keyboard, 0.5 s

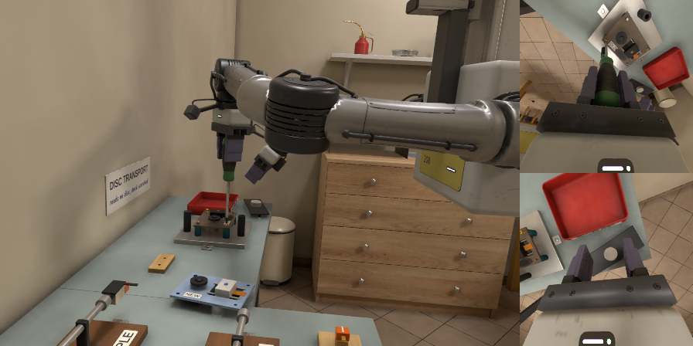R -2 241 1145, -56 82 15, 26 0 97, 50. L -62 140 873, -1 100 -1, -50 0 87, 29. Base. Camera 350, 1 20 98, 100 -5 0

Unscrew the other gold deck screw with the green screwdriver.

L> f7 e33 x29
